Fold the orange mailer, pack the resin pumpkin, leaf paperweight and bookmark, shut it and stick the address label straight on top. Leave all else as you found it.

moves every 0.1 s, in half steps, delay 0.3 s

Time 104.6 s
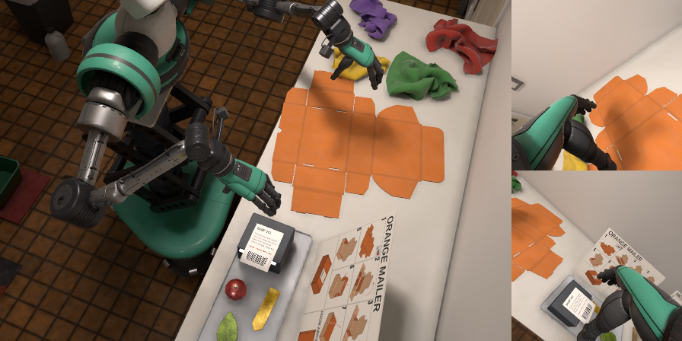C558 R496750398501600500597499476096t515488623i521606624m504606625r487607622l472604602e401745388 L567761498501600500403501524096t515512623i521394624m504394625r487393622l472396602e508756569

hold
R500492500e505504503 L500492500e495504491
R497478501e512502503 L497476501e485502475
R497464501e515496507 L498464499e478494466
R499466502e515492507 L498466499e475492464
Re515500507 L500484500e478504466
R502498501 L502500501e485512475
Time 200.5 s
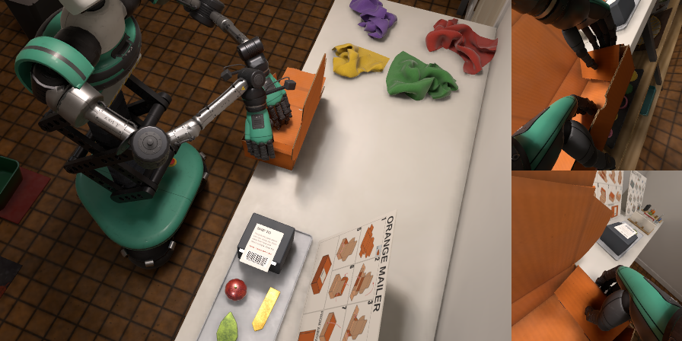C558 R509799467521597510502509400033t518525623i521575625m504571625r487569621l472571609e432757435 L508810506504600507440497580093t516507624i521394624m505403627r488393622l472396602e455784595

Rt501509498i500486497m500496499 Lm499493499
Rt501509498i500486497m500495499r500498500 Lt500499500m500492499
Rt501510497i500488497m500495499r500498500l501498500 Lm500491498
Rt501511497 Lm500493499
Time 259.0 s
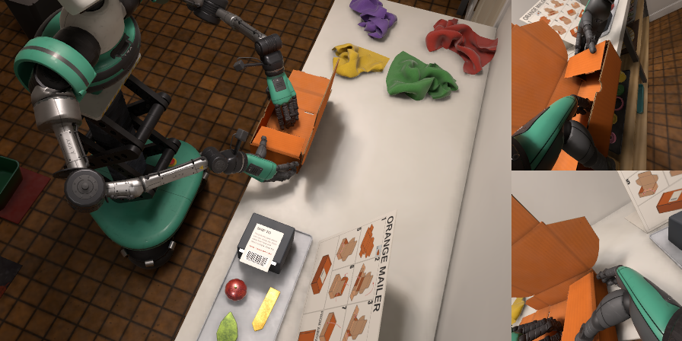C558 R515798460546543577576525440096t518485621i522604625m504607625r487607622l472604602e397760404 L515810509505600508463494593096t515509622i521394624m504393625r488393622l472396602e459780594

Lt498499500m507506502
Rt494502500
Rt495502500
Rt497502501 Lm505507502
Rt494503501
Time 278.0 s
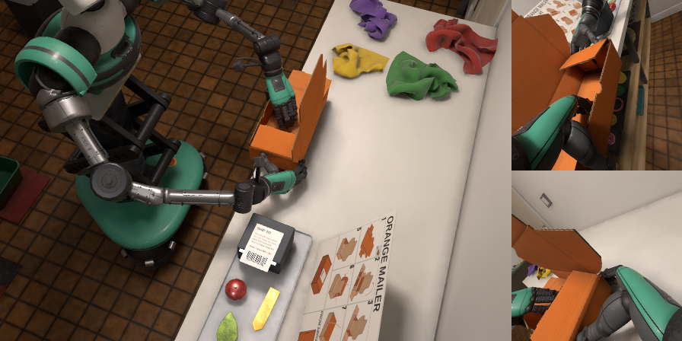C558 R518800456502540592598518489096t515487622i521604625m504606625r487607622l472604602e410766414 L514810508504600507461495592096t516508622i521394624m504393625r488393622l472396602e458781594

Rt501502501i500494502m500501500
Rt501503501i499493502m500501500
Rt501504501i499491502
hold
Rt501504501i500491502
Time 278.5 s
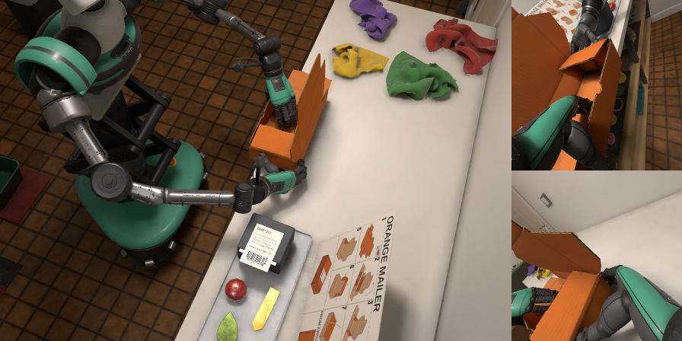C558 R518800456502540592598518489096t515487622i521602625m504606625r487607622l472604602e410766414 L514810508504600507461495592096t516508622i521394624m504393625r488393622l472396602e458781594

Ri500491502
Rt502504501i500490502 Lt499499500
Rt502503500
Lm503513504
hold
Rt502503501 Lt499500500
Lm502513503
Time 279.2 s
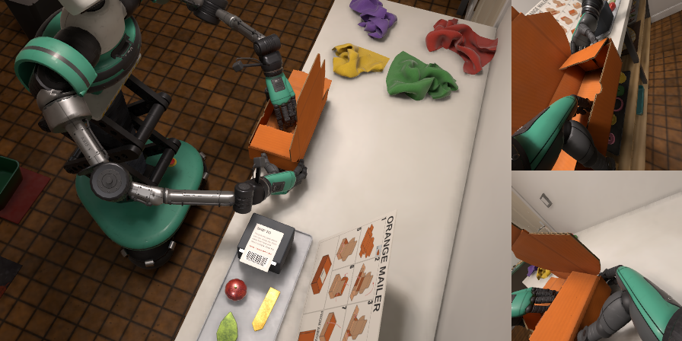C558 R518800455503540592598518489096t515490623i521600626m504607625r487607622l472604602e410766414 L514810508504600507461495592096t516508622i521394624m504394625r488393622l472396602e458781594

Ri499491502
hold
hold
Rt502502501
hold
hold
Rt502502500
hold
Lm501512503
hold
hold
Rt502502501i500492502
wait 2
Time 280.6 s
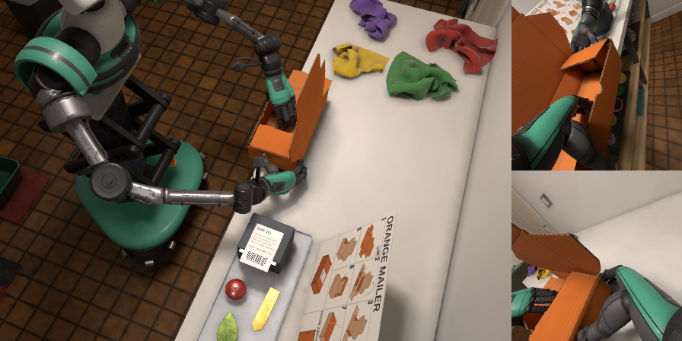C558 R518800455503540592598518489096t515490623i521600626m504607625r487607622l472604602e410766414 L514810508504600507462495592096t515508622i521394624m504394625r488393622l472396602e458781595

Ri500492501
Rt501502500i500493501
hold
R501502503
Lm502511502
Rt502501500
Ri500492502
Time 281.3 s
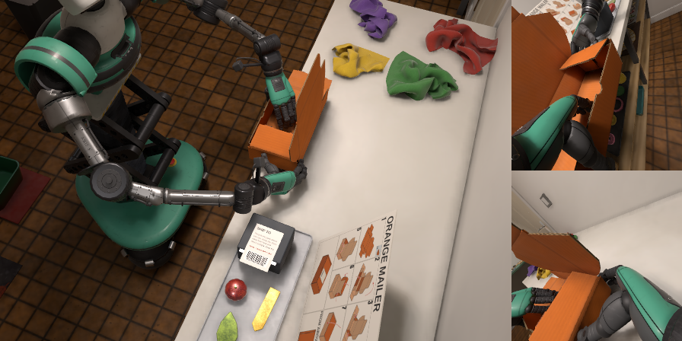C558 R518800455503540592598518489096t515491623i521600626m504607625r487607622l472604602e410766414 L514810508504600507462495592096t515508622i521394624m504394625r488393622l472396602e458781595

hold
Lm502511503
R503502504501502503500
R500498509502512510500 Lm502511504
R498494514505522518500i499492501
R499490517507524523500
R503492517504526520500i499493501 Lm501511503
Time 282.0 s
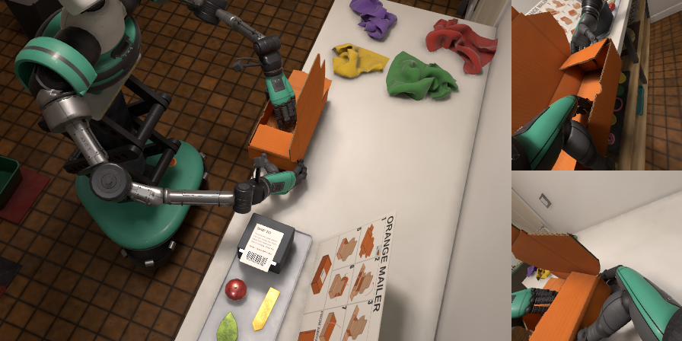C558 R518800456503540592597519488096t515491622i521599626m504607625r487607622l472604602e410766414 L514810508504600507461495592096t515508622i521394624m504394625r488393622l472396602e458781594

R504496520497530512500i499492502
R504500524492532503500t508502501i499494501 L496534505
R505502527491530496500t511503501i499495501 Lm502507503
R508506526492526494500t512504502i500498500 Lm503504503
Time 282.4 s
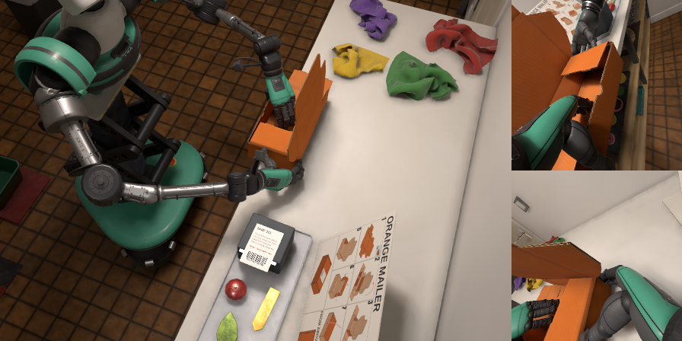C558 R518799457514538591591532472096t509489622i521597626m504607625r487607622l472604602e406762410 L514810508504600507462495592096t515508622i521394624m504396625r488393622l472396602e458781595

R510508527494524495500t513505502 Lm504500502
R510508522492526498500i500503500 Lt500500501m504497502
R509506513488528501500i501511498
R510502507490532507500i501512498 Lt500499500m505493502
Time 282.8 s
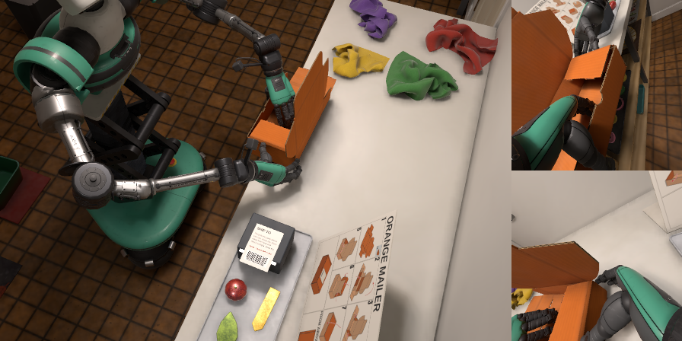C558 R517798459530543585585527456096t509485621i520592627m504607625r487607622l472604602e403754405 L514810509504600508460494592093t515508622i521394624m501405626r487393622l472396602e458781595

R511502505488534508500t510509503 Lm506491502
R512502503486536507500i500504499 Lt500499500m506489502
R512502503487536505500 Lm507486501
R513504506489528504500 Lm507484500
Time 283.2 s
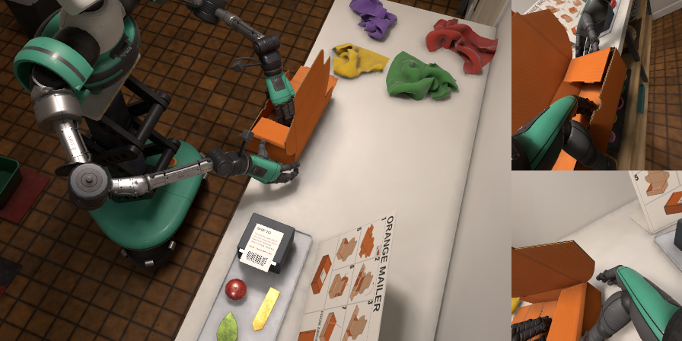C558 R516798459541549577577526442096t510483620i521603625m504607626r487607622l472604602e402754404 L514810509504600509460494591093t515509622i521394624m501407626r487393622l472396602e458781595

Rt513511504 Lm508482500
Lm509479499
Lm510478498
Lm510476497
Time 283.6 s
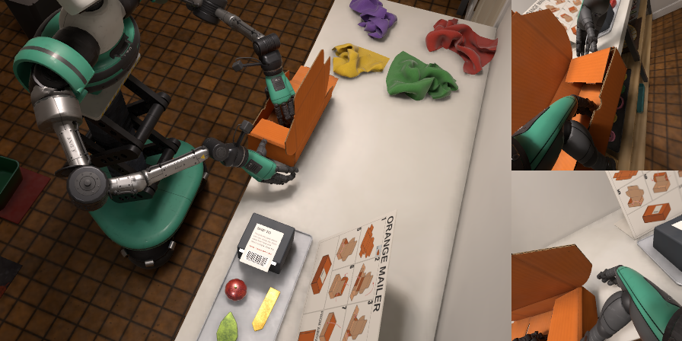C558 R516797457551555566566524429096t510482620i521606624m504607626r487607622l472604602e400757405 L514810509504600509460493591093t516508623i521394624m502405626r487393622l472396602e458781594

Lm510475496
Lm508478496
hold
Rt511508502 Lm506490498
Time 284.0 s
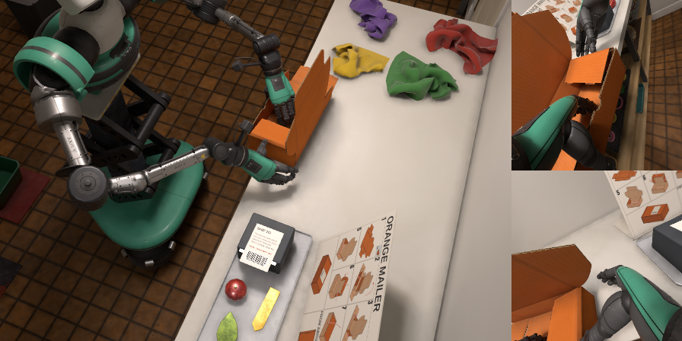C558 R516797457551555566566524429096t510483621i521606624m504607626r487607622l472604602e400757405 L513810509504600509460494591096t516508623i521394624m506396625r487393622l472396602e458781595

Rt509506501 Lm504495499
Lm500500501
R512508512498506499500 Lm498503502
Rt508504501 Li503501501m497506503
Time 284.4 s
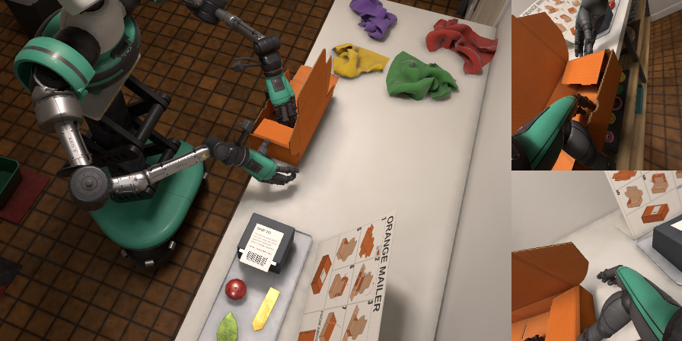C558 R516798457551555566566524428096t514487622i521606624m504607626r487607622l472604602e401758405 L513810509503600508461493592096t515508623i519394624m513376621r487393622l472396602e458781595

R512510512t506504501 Lm496508503
Rt505504501 Li504502501m495510504
Li505501501m495513505
Lm495515505
Rt504504501 Li506500500m494516505
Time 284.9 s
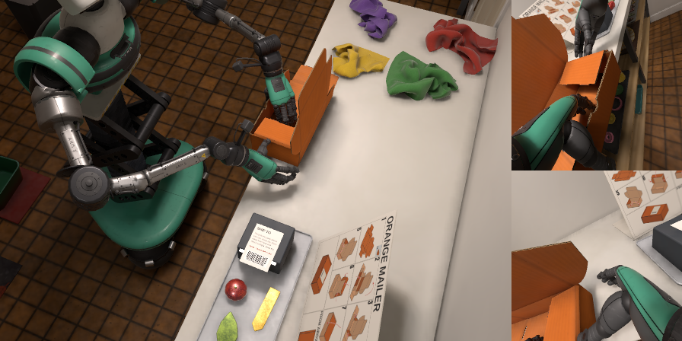C558 R516798457552555566565524428096t515487622i521606624m504607626r487607622l472604602e401758405 L513810509503600508461494592096t515508623i518395624m511377621r487393622l472396602e458781594

Li505500500m494517505
Lm495519505
Li504501501m495520505
Lm496523505
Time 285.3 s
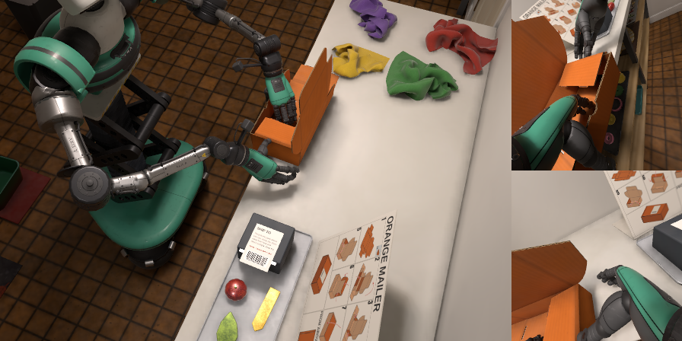C558 R517798457552555565565524428096t516488622i521606624m504607626r487607622l472604602e401758405 L513810508503600508462494592096t515508623i521394624m507379622r487393622l472396602e458781594

Li502502501m497524504
Lt501500500m498526504
Li501501500m499528504
Lm500527504
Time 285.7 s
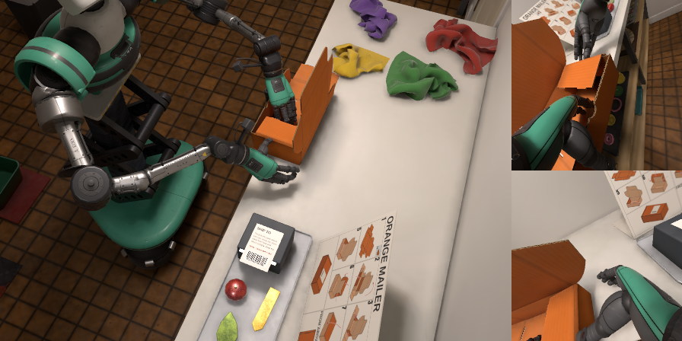C558 R517798458552555565565524428096t517488622i521606624m504607626r487607622l472604602e401758405 L513810508503600507462494592096t515508623i523394624m503382622r487393622l472396602e458781594

Rt500503500 Li500499500m501527504
Lt499500500m501526503
Li500496499m502524503
Lm502523503
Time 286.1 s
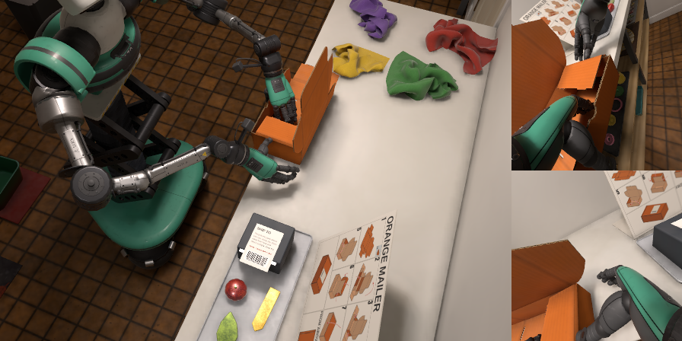C558 R517798458552555565565524428096t518488622i521606624m504607626r487607622l472604602e401759406 L513810508503600507462495592096t517508623i523398625m501391623r487393622l472396602e458781594

Rt499503501 Lt499499500i500497498
Li499498499m503522503
Rt498503501 Li499499500m503521503
Lt499500500i499502501m503520503
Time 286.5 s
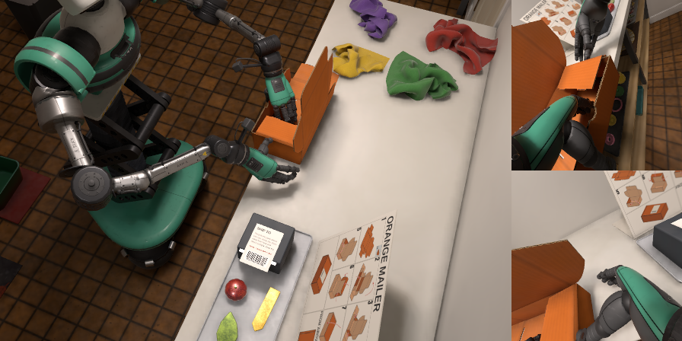C558 R517798458553555565564524427096t518489622i521606624m504607626r487607622l472604602e401759406 L513810508504600507462495592096t516509623i522394624m501395624r487393622l472396602e458781594

Li499501500m503519503
Li500501500m504519503
Rt498503500 Lt499499500i500499500m504518504
Rt497503500 Li500500501
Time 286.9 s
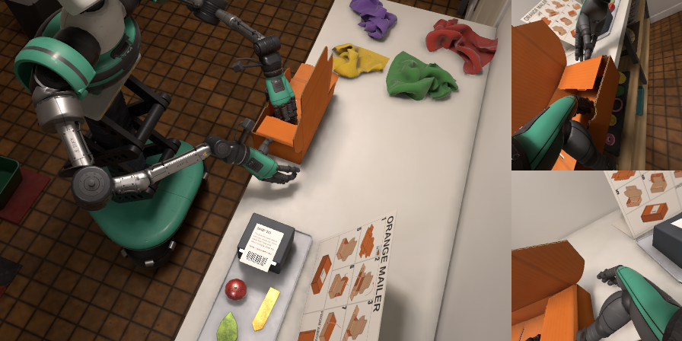C558 R517798458553555565564524427096t518489622i521606624m504607626r487607622l472604602e402759406 L514810508504600507462495592096t516508622i521395624m502397625r487393622l472396602e458781594

Lm504517503
Lm504516503
Lt499500500i500499500
Lm504515503
Rt497502501
Lm504514502
Rt496503500
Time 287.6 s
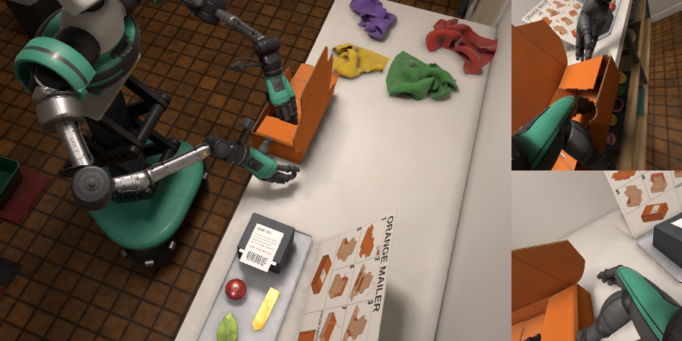C558 R517798458553555565564524427096t517490622i521606624m504607626r487607622l472604602e402759406 L514810508504600507461495592096t516508622i521394624m503396626r487393622l472396602e458781594

Rt496503500 Lm504513502
L494534508
hold
Rt496503501 Lm505512502
hold
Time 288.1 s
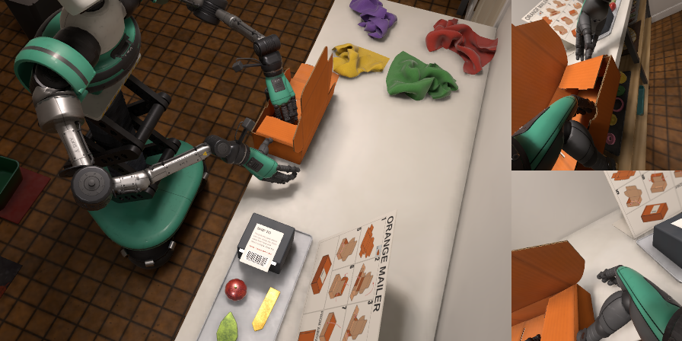C558 R517798458553555565564524427096t516490622i521606624m504607626r487607622l472604602e402759406 L514810508504600507461495592096t516508622i521394624m504396626r487393622l472396602e458781594

hold
Rt495503500 Lm504511503
hold
Lm504511503
Lt499500500m504511503
Lm504511503
Lm504510503
hold
hold
Rt497502500
Lm504509503
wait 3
Rt498502500
hold
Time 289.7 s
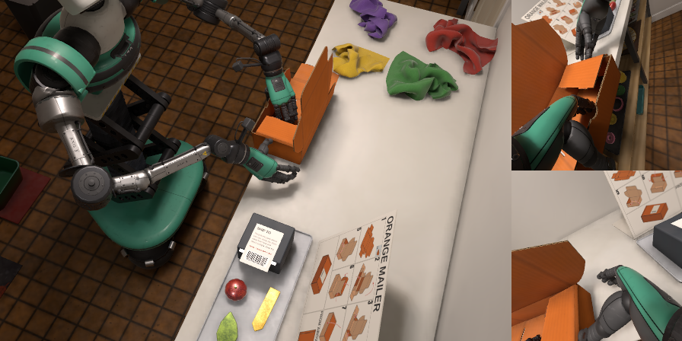C558 R517798458553555565564524427096t515491622i521606624m504607626r487607622l472604602e402759406 L514810508504600508461494592096t515508622i521394624m504394625r487393622l472396602e458781594

Lm504508502
hold
hold
hold
Lm504508503
Rt498501501
hold
hold
Rt498502500 Lm504507503
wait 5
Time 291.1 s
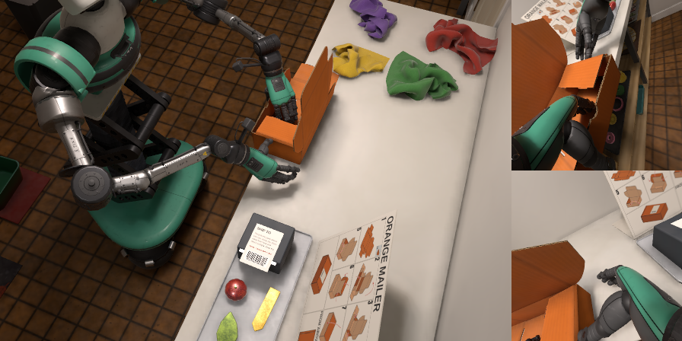C558 R517798458553555565564524427096t515491622i521606624m504607626r487607622l472604602e402759406 L514810508504600508461494592096t515508622i521394624m504394625r487393622l472396602e458781594

Lm504507503
hold
hold
hold
Lm504506503
hold
Rt499502500
hold
hold
hold
hold
hold
Lm504506502
hold
hold
hold
hold
hold
hold
hold
Lm504505503
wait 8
Lm503505502
hold
hold
hold
Rt498501501
hold
hold
Rt498502500
hold
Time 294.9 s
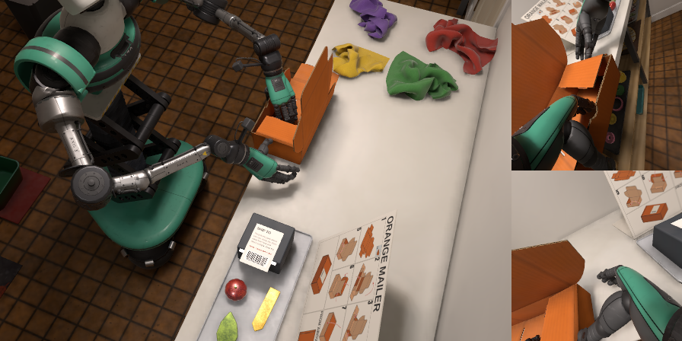C558 R517798458553555565564524427096t516491622i521606624m504607626r487607622l472604602e401759406 L514810508504600508461494592096t515508622i521394624m504394625r487393622l472396602e458781594

hold
hold
hold
Lm504505503
hold
hold
hold
hold
hold
hold
hold
hold
hold
hold
hold
Lm504504502
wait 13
Rt499501501
hold
hold
hold
Rt499502500
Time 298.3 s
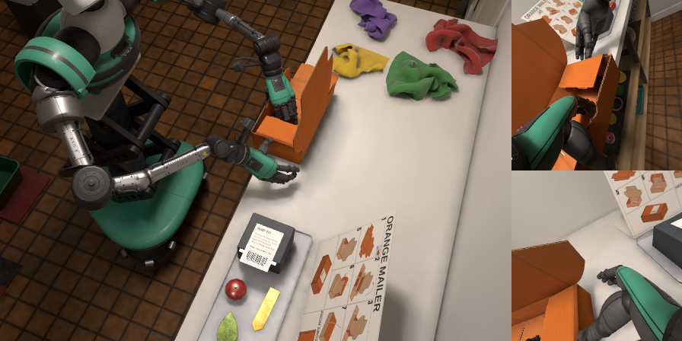C558 R517798458553555565564524427096t516491623i521606624m504607626r487607622l472604602e401759406 L514810508504600508461494592096t515508622i521394624m504394625r487393622l472396602e458781594

hold
hold
Lm503504503
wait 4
Rt498502501
hold
hold
Rt498501500 Lm504504502
hold
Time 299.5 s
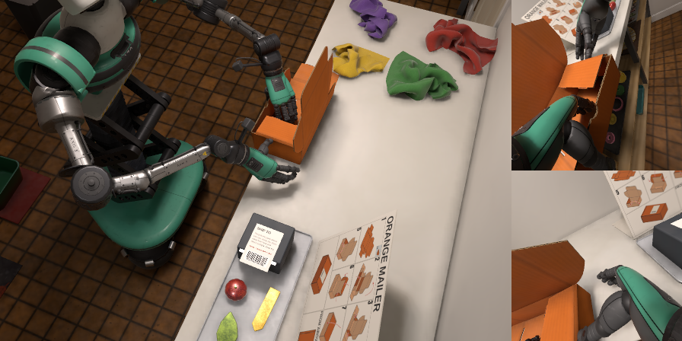C558 R517798458553555565564524427096t516491623i521606624m504607626r487607622l472604602e401759406 L514810508504600508461494592096t515508622i521394624m504394625r487393622l472396602e458781594

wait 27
L497534505511508510500
L499534506511514510500
L501534507511516510500
L503534508513516510500
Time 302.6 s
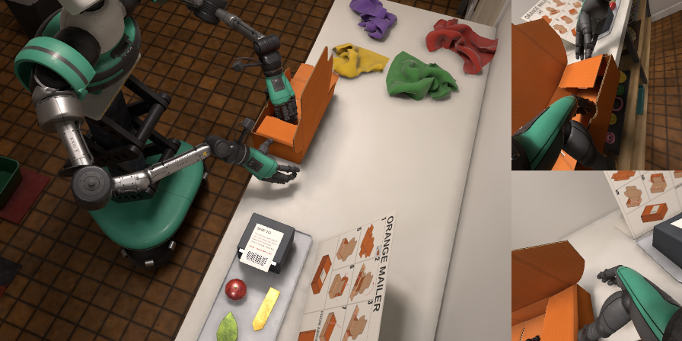C558 R517798458553555565564524427096t515491623i521606624m504607626r487607622l472604602e401759406 L514810508504600508461494592096t515508622i521394624m504394625r487393622l472396602e458781594

L503532508513516510500
L503534508511518510500
L503534508511518510500
L503534508511516510500m504504503
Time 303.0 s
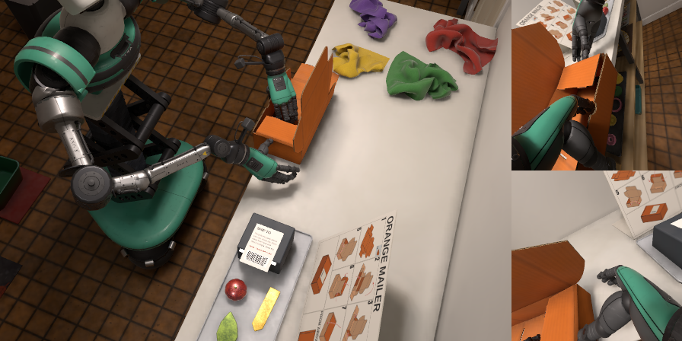C558 R517798458553555565564524427096t516491623i521606624m504607626r487607622l472604602e402759406 L515810509505600508469494595096t516508622i521394624m504393625r487393622l472396602e459780594

hold
hold
L497534505
hold
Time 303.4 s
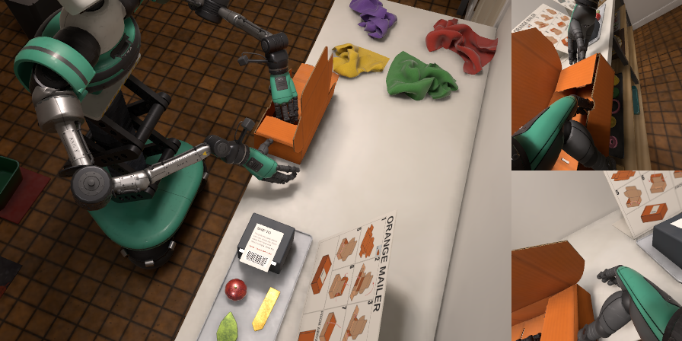C558 R517798458553555565564524427096t516491623i521606624m504607626r487607622l472604602e401759406 L516810510506600507478494597096t516508622i521394624m504393625r487393622l472396602e460779594

Lt498499500
hold
Lm504505502
Lt497500500
hold
hold
Rt499501500
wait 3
R506506505t499509503i500494501m500497500r500497500l500498501 Lm504506502
R505506509500500500500t499510502i500488501m500491500r500492500l500494503
R504506511500498500500t499508501i500487501m500488500r500489500l500492504
R504506511500498500500t500505500i500495500m500489500r500489500
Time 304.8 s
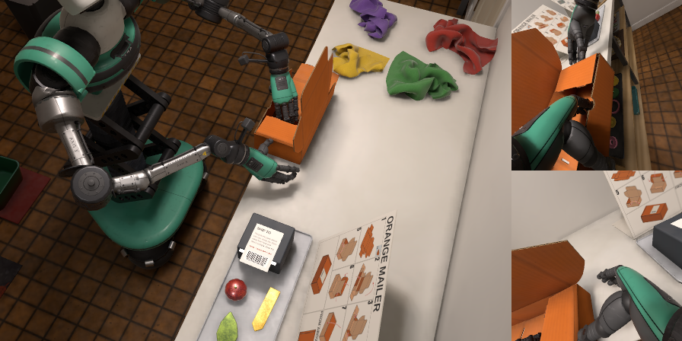C558 R517798458553555565564524427096t516491623i521605624m504607626r487607622l472604602e401759406 L516810510506600507478494597096t515508623i521394624m504393625r487393622l472396602e460779594

R505506509500498500500t499505500i500497500m500495500r500496500l500495502 Lm505506503
R504506511t499505500m500496500r500496500l500496502 Lt498499500
R504506511500498500500t499506500
R506506511t500506501i500498500
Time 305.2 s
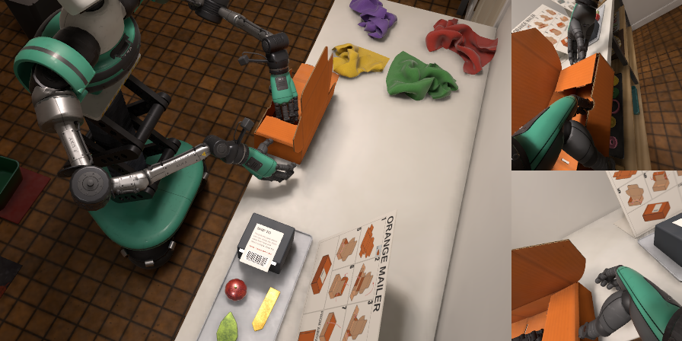C558 R516798459551554566566525429082t516496624i521593626m504593625r487594622l472596606e401758405 L516810510506600508478494597096t515508622i521394624m504393625r487393622l472396602e460779594

R506508511500498500500t500513501i500493500m500496500
R506506511t500520500i500490500m500495499
R505508513500498500500t500502500i500502500m500501500
R507508510m500503500 Lm505507503
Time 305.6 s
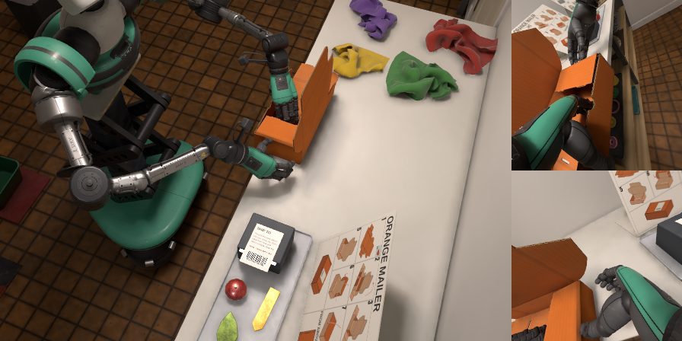C558 R516797460550554568567525430076t515500624i521590625m504591625r487592622l472593608e401758405 L516810510506600507478494597096t515508622i521394624m504393625r487393622l472396602e460779594

R507510508498500499500t500494500 Lt498500500
R507508510t499493500
hold
Rt498492499
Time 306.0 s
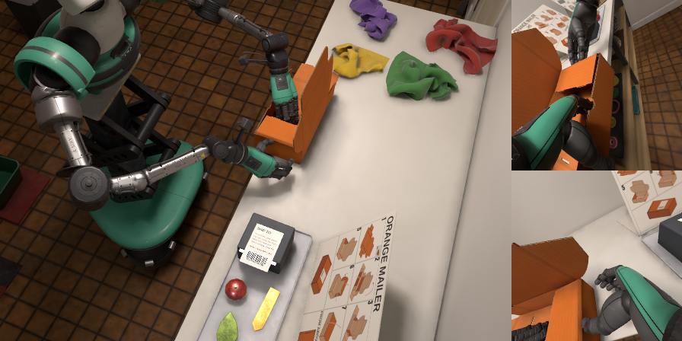C558 R515797460549553569569526432068t516508625i521590626m504590625r487591622l472593608e400758405 L516810510506600507478494597096t515508622i521394624m504393625r487393622l472396602e460779594

hold
Rt498491499
Rt498495500i500499500m500499500l500499500 Lm504507502
R505506513500498500500t499504500i500494500m500493500r500494500l501494501
R502506514t499510500i500488500m500488500r500489500l500489501
R502506514499496502500t499510500i500488500m500488500r500489500l500486501
R505506513499496502500t499505500i500493500m500493500r500493500l500495500 Lm504507503
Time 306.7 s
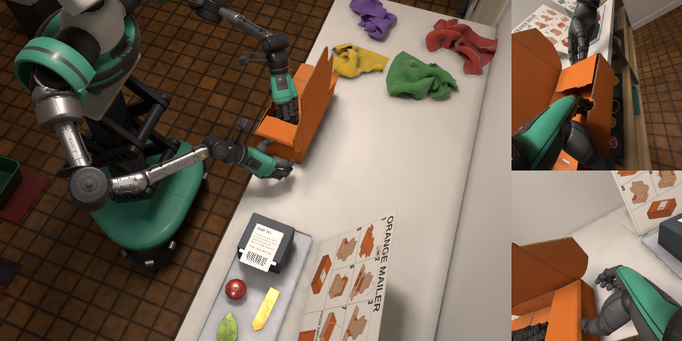C558 R515797460549553569569525432068t516507625i521590625m504590625r487591622l472591608e400758405 L516810510506600507478494597096t514508622i521394624m504394625r487393622l472396602e460779594

R506508511499496502500t500512499i500496500m500498500r500494500l500497500
R504508511501496503500t502526495i500489498m500495499r500495500l500498500
R504508511499496502500t503539488i500481495m500490497
R507506510500496500500t503534488i500482495m500488497
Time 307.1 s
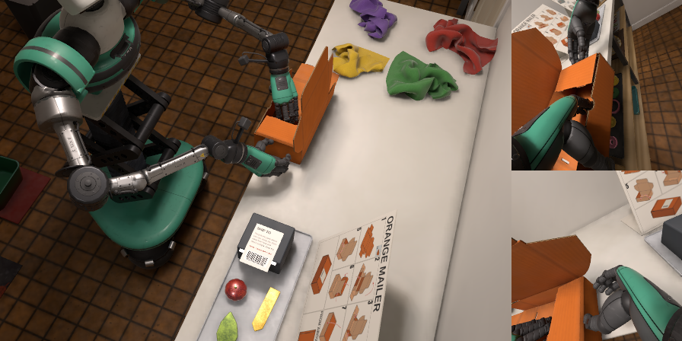C558 R514796462546552572571526435048t515514624i521577626m504577625r487579622l472579609e400757405 L516810510506600507478494597096t514508622i521394624m504393625r487393622l472396602e460779594

R504502506500494500500t499481505i500507502m500501501
R500500504502494501500t497468509i500515504 L495532506514504509500
R501500503502496501500t498473507i500516503 Lm503508503
R501500507502494501500t500483503i500504501 Lt499500500
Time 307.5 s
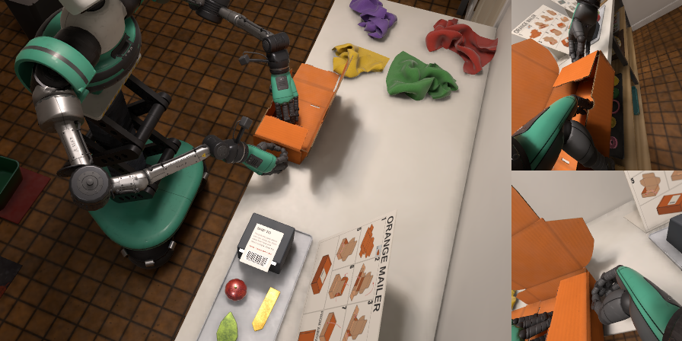C558 R514797464543552574573527438000t518550615i521560622m504567623r488575622l472577609e401757405 L516810510505600507478494597096t514508622i521394624m505393625r487393622l472396602e460779594

Rt501486502
R500502509t502486502i500498500
Rt502486502 Lt500499500
R502502510t503486502 Lm503508503
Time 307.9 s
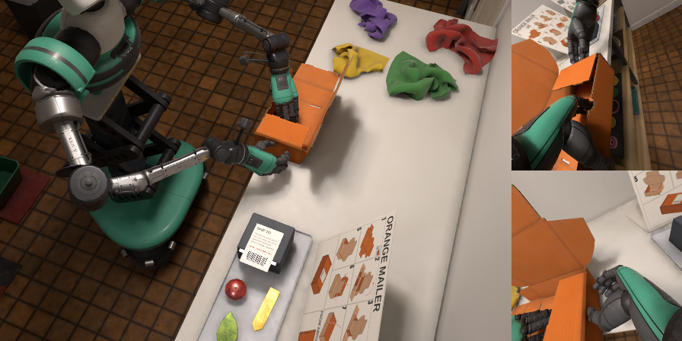C558 R514797464541552575576527440034t513526623i521576626m504573625r488575622l472577609e401756404 L516810510505600507479494598096t514508622i521394624m504393625r487393622l472396602e460779594

Rt504486501
L496534505
Rt505487501
Lm502507503
Rt506487501 Lt499500500
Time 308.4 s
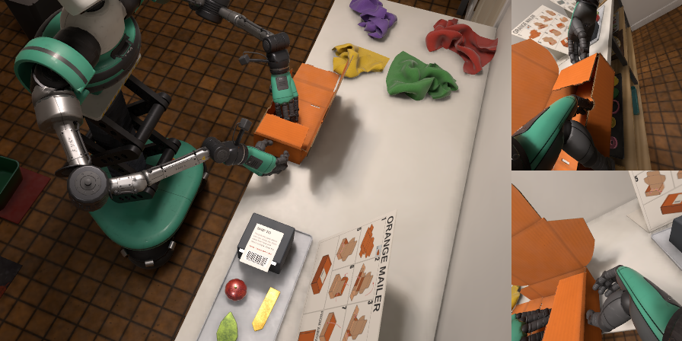C558 R513797464540552575576527441038t513521624i521574625m504573625r488575622l472577609e400756404 L516810510505600507479494598096t515508622i521394624m504394625r487393622l472396602e460779594

hold
Rt507487501
hold
Lm502506503
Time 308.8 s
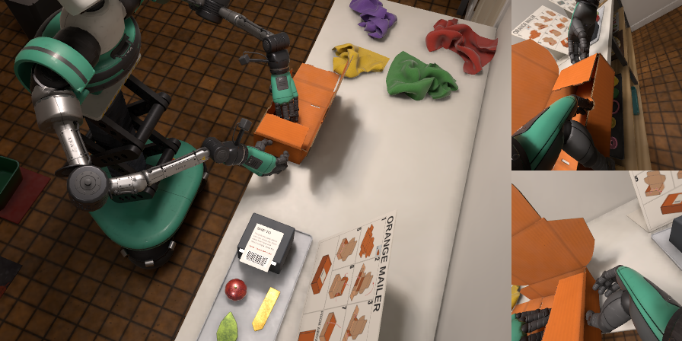C558 R513797464540552575576527441039t513520624i521574625m504573625r488575622l472577609e400756404 L516810510505600507479494598096t515508622i521394624m504394625r487393622l472396602e460779594

Rt507488501
Rt508488501
hold
Lm503505503
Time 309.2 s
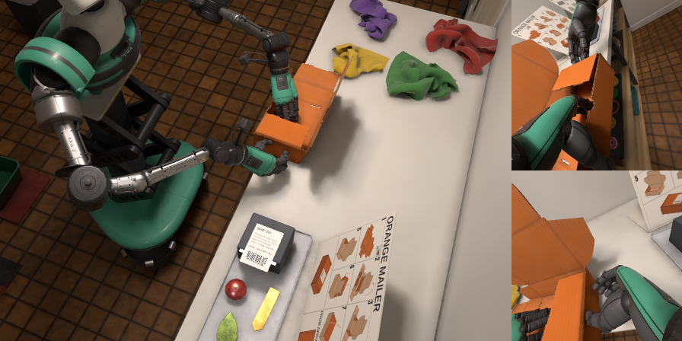C558 R513797463540552575576527441039t514520624i521574625m504573625r488575622l472577609e400756404 L516810510505600507479494598096t515508622i521394624m504394625r487393622l472396602e460779594

Rt508488501
hold
Lt500499500
Rt509488501
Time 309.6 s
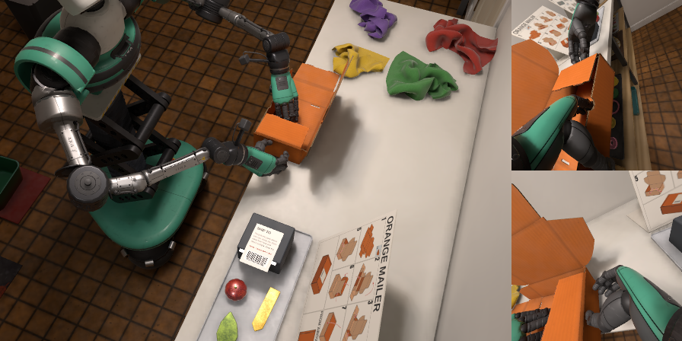C558 R513797463540552575576527441039t514520624i521574625m504573625r488575622l472577609e400756404 L516810510505600507479494598096t515508622i521394624m504394625r487393622l472396602e460779594

Lm502505502
Lt499500500m502504502
hold
hold
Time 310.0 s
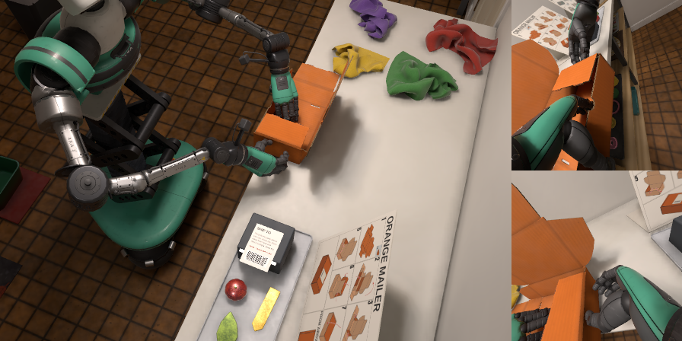C558 R513797463540552575576527441039t514519624i521574625m504573625r488575622l472577609e400756404 L516810510505600507479494598096t515508622i521394624m504394626r487393622l472396602e460779594

hold
hold
Rt509489501
hold
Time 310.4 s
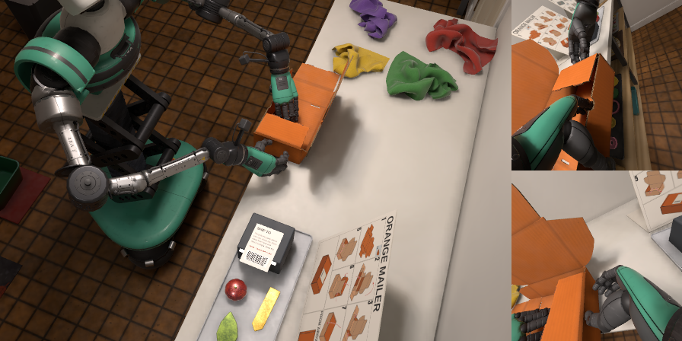C558 R513797463540552575576527441040t515519624i521574625m504573625r488575622l472577609e400756404 L516810510505600507479494598096t515508622i521394624m504394625r487393622l472396602e460779594

hold
Rt509490501 Lm502503502
hold
hold
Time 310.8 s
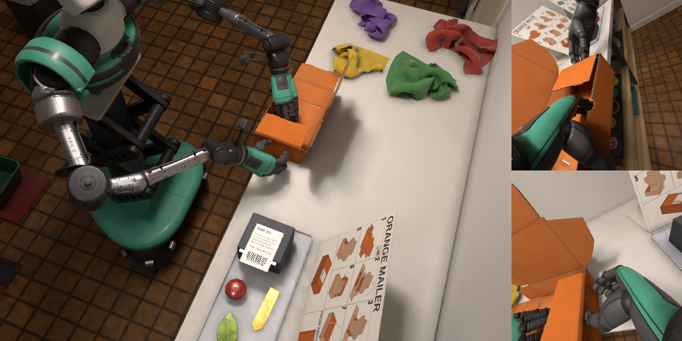C558 R513797463540552575576527441040t515519625i521574625m504573625r488575622l472577609e400756404 L516810510505600507479494598096t515508622i521394624m504394625r487393622l472396602e460779594

hold
hold
hold
Lm503503503
Rt509490500
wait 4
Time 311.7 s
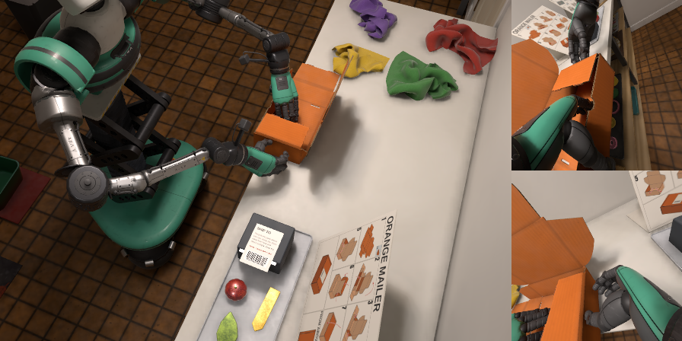C558 R513797463540552575576527441039t515519625i521574625m504573625r488575622l472577609e400756404 L516810510505600507479494598096t515508622i521394624m504394625r487393622l472396602e460779594

Lm502502502
Rt508491500
hold
hold
Rt509491501
hold
hold
Rt508492501
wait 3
Rt509493502
Lm502501502
hold
hold
Rt508493500 Lm503501502
hold
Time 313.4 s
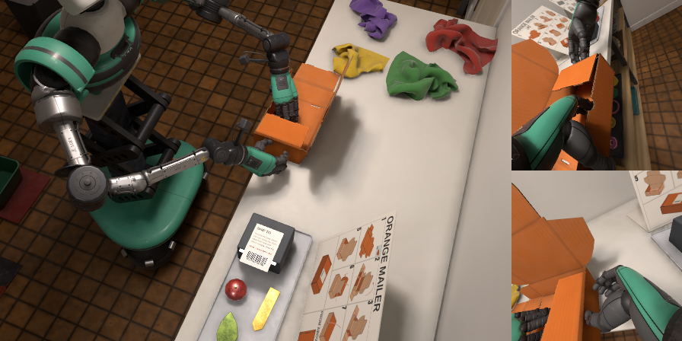C558 R513797463540552575576527441039t515520625i521574625m504573625r488575622l472577609e400756404 L516810510505600507479494598096t515508622i521394624m504394625r487393622l472396602e460779594

hold
hold
Rt507493501
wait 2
R505504504500502500500t507487500i500505500m500506500r500505500l500505500
R505508498499504497500t507480499i500511500m500511500r500510500l500509500
R509508495499502497500t507472498i500515500m500516500r500514500l500515499
R514506498501498498500t505467496i500517500m500517500r500517499l500515497
R518504500501496498500t504468493i500517500m500517500r500518499l500514495
R519506498500496500500t501475491i500515499m500516500r500517500l500512494e514490504
